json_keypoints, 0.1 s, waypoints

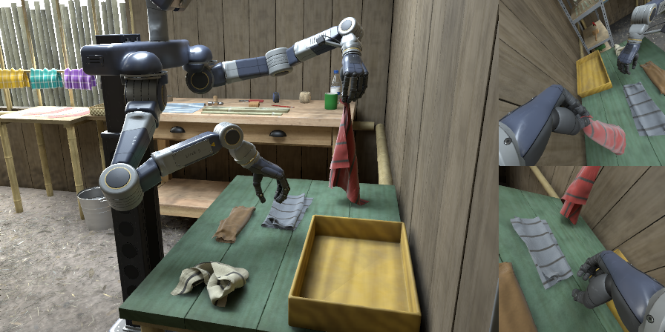R 429 -170 113, 2 5 -100, 86 50 4, 26, tips 15 26 124, 21 67 125, 4 67 125, -13 68 121, -28 70 109. L 619 101 363, -8 -2 -100, -26 96 0, 0, tips 16 -38 125, 21 -51 126, 4 -49 126, -12 -47 121, -28 -49 109. Base. Camera 684 -1299 580, -26 92 -30, 96 26 -2
{"right": {"points": [427.1, -176.3, 232.7, 409.0, -181.9, 111.9, 449.1, -158.6, 113.8], "thumb": [15.3, 26.1, 124.3], "index": [21.1, 67.4, 125.5], "middle": [3.7, 67.5, 125.2], "ring": [-12.6, 67.7, 121.4], "little": [-27.9, 69.5, 109.3]}, "left": {"points": [629.0, 103.7, 482.8, 616.5, 110.9, 363.3, 621.8, 91.6, 363.2], "thumb": [15.6, -37.9, 125.0], "index": [21.5, -50.8, 125.8], "middle": [3.7, -48.6, 125.8], "ring": [-12.1, -47.0, 121.4], "little": [-27.9, -48.8, 109.1]}, "base": [0.0, 0.0, 0.000]}

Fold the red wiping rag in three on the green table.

{"right": {"points": [427.2, -176.0, 232.7, 409.1, -182.0, 111.9, 449.0, -158.6, 113.7], "thumb": [14.9, 25.4, 124.0], "index": [21.1, 68.4, 125.1], "middle": [3.8, 67.8, 124.6], "ring": [-13.0, 67.6, 121.1], "little": [-27.3, 69.3, 109.8]}, "left": {"points": [628.5, 103.8, 483.4, 616.0, 111.1, 363.8, 621.3, 91.8, 363.8], "thumb": [18.1, -65.9, 112.3], "index": [19.3, -34.2, 118.9], "middle": [4.6, -41.0, 121.8], "ring": [-12.1, -46.9, 121.4], "little": [-27.8, -49.5, 109.1]}, "base": [0.1, 0.2, 0.000]}
